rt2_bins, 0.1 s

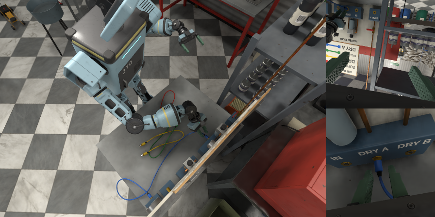R 643 -116 82, 64 -17 -75, -26 -97 0, 29. L 350 354 234, 86 -48 -15, 50 87 7, 110. Base. Camera 607 -501 1096, -23 37 -90, 87 48 -3

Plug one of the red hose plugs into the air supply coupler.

0 116 122 135 128 129 142 189 128 128 128 128 128 128 0 128 128 128
